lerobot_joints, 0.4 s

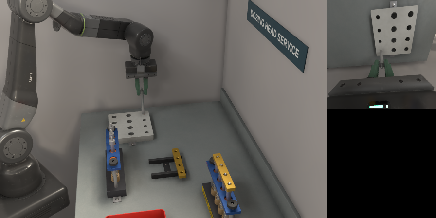R joints 4 27 81 5 70 -62, 544 -79 122, 5 8 -100, -83 56 0, 15. Torso joints 383. Camera -255 -1082 809, 58 64 -51, 73 -68 -2
{"j1.pos": 4.0, "j2.pos": 27.1, "j3.pos": 80.7, "j4.pos": 5.3, "j5.pos": 69.6, "j6.pos": -61.6, "grip.pos": 14, "t1.pos": 382.8}

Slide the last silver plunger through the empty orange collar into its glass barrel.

{"j1.pos": 6.9, "j2.pos": 21.4, "j3.pos": 78.4, "j4.pos": 5.3, "j5.pos": 77.9, "j6.pos": -63.8, "grip.pos": 0, "t1.pos": 382.8}
